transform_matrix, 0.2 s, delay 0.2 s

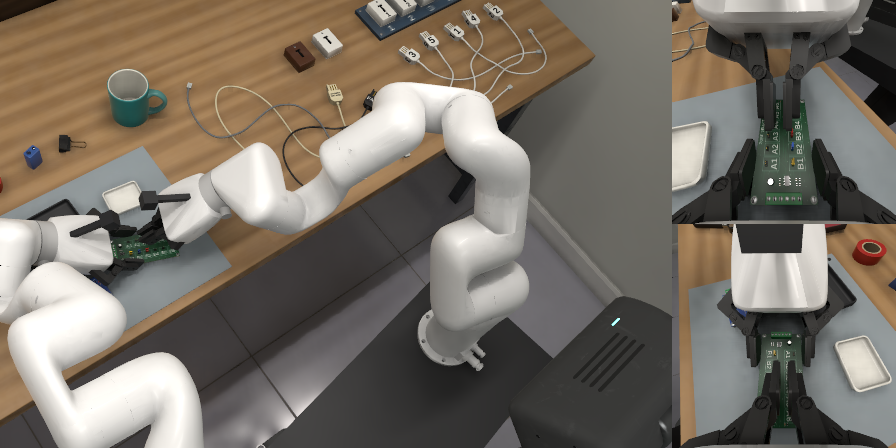R 578 -5 58, 36 63 -69, 87 -49 0, 7. L 598 40 24, -41 -75 -52, -87 49 -1, 59. Camera 86 373 1309, 19 -45 -87, -72 -67 19
right matrix: 0.334 0.873 0.355 0.578 0.600 -0.487 0.634 -0.005 0.727 0.001 -0.687 0.058; gripper: 0.007
left matrix: -0.261 -0.874 -0.411 0.598 -0.453 0.487 -0.747 0.040 0.853 -0.009 -0.523 0.024; gripper: 0.059

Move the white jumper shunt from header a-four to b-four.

right matrix: 0.336 0.874 0.351 0.587 0.606 -0.486 0.630 -0.018 0.721 0.001 -0.693 0.045; gripper: 0.009
left matrix: -0.257 -0.875 -0.411 0.596 -0.462 0.485 -0.743 0.042 0.849 -0.001 -0.529 0.013; gripper: 0.048
